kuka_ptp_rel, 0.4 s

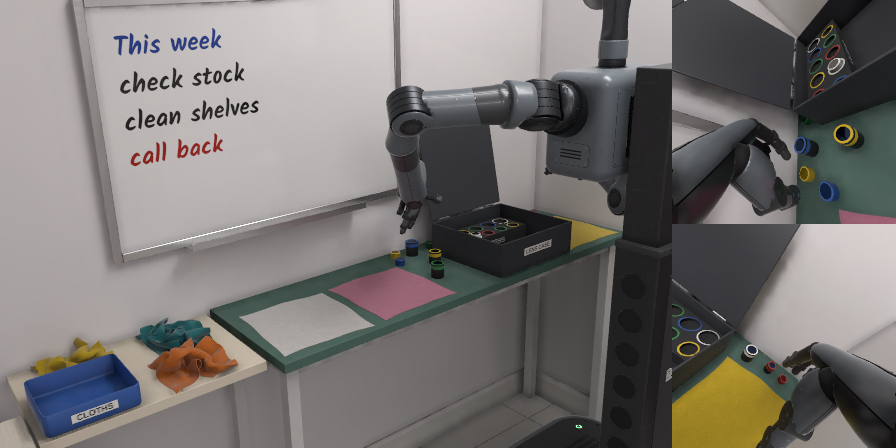R joints -2 -9 22 135 7 -95 -23, 423 -362 196, 0 0 -100, 100 0 0, 96, tips 17 -13 122, 29 106 123, 6 107 125, -18 107 121. L joints 69 78 -112 110 -5 -13 65, 543 219 119, 29 17 -94, -57 82 -3, 21, tips 17 -20 123, 26 -72 125, 6 -44 75, -13 -40 67. Torso joints 718. Base. Camera -890 1463 740, 78 -54 -30, -58 -81 -5

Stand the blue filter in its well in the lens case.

R: PTP_REL {A1 -0.08, A2 -0.04, A3 0.02, A4 0.11, A5 0.04, A6 0.00, A7 -0.04}
L: PTP_REL {A1 -11.63, A2 -4.20, A3 9.09, A4 -9.16, A5 -5.46, A6 3.52, A7 0.43}
L: GRIP(21.3)
